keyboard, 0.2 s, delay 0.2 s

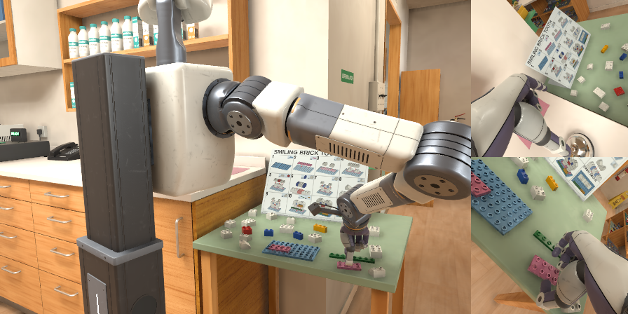R 301 425 921, 0 100 0, 27 0 96, 27, tips 16 18 107, 16 76 108, 7 43 74, -10 40 66, -21 39 59. L -123 66 1336, 0 100 0, -92 0 -39, 72, tips 15 12 123, 15 -105 124, 7 -44 74, -10 -40 66, -21 -39 60. Base. Camera 447, 0 14 99, 100 3 0

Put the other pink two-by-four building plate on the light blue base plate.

R> d1 f10 w1 x1 L> x1
